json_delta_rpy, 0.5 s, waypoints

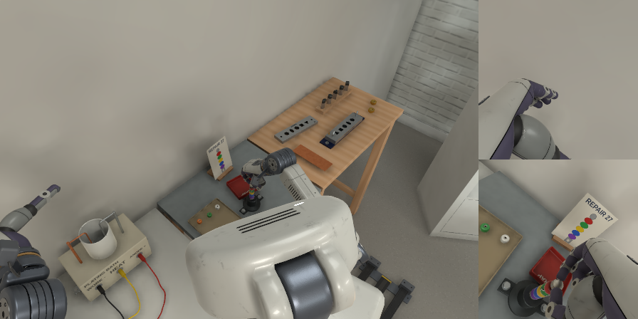R 410 -558 116, -1 -1 -100, 98 -20 -1, 4, tips 18 33 106, 18 59 108, 6 45 62, -10 42 56, -22 42 51. L 555 24 621, 51 -86 -3, -85 -50 -16, 96, tips 15 12 123, 21 -106 124, 4 -106 125, -13 -107 122, -28 -104 102. Base. Camera 22 145 1098, 37 -58 -73, -85 -53 0

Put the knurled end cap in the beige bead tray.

{"right": {"position": {"x": 2.3, "y": 0.6, "z": -0.1}, "rotation": {"roll": 0.6, "pitch": -0.4, "yaw": 61.6}, "grip": 0.00, "thumb": {"thumb_x": 0.1, "thumb_y": 5.2, "thumb_z": -3.1}, "index": {"index_x": 1.3, "index_y": -6.2, "index_z": -3.0}, "middle": {"middle_x": 0.0, "middle_y": 0.0, "middle_z": -0.1}, "ring": {"ring_x": -0.1, "ring_y": -0.2, "ring_z": 0.0}, "little": {"little_x": 0.5, "little_y": -0.4, "little_z": 0.0}}, "left": {"position": {"x": 0.5, "y": -0.3, "z": -0.2}}, "base": {"forward": 0.0, "left": -0.1, "turn_left": 0.0}}
